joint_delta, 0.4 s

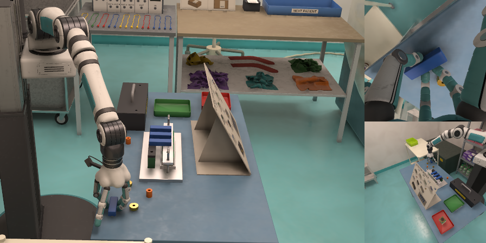R joints 73 73 52 0 55 -65, 269 -673 843, 0 0 -100, 99 -15 0, 25, tips 0 -20 148, 113 -36 129, 12 17 148, -12 17 147, -113 -37 129. Torso joints 760. Base. Camera 204 -1991 1802, 18 87 -45, 98 -18 4

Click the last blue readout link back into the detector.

R499502498500502506484t500507496i494502505m496494496r502496497l506502505 B500500500
